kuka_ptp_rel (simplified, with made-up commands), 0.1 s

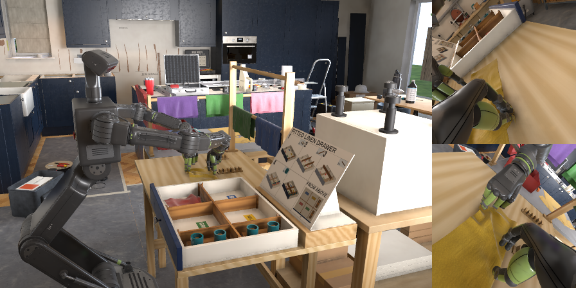R joints 78 14 -91 55 114 -55 -56, 569 9 48, 1 1 -100, 7 100 1, 40, tips 15 20 125, 24 75 125, 6 75 126, -10 40 66, -22 39 59. L joints 75 43 -94 82 117 -57 -71, 478 144 20, 0 -1 -100, 12 99 -1, 0, tips 14 -39 125, 24 -47 124, 8 -50 126, -10 -42 56, -22 -42 51. Torso joints 379. Base. Camera -101 -1676 717, 36 89 -28, 93 -38 0

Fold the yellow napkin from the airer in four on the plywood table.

R: PTP_REL {A1 0.08, A2 0.04, A3 0.00, A4 0.09, A5 0.00, A6 -0.03, A7 0.08}
R: GRIP(39.9)
L: PTP_REL {A1 1.66, A2 0.26, A3 -1.60, A4 0.31, A5 1.36, A6 0.26, A7 -0.22}
L: GRIP(0.1)
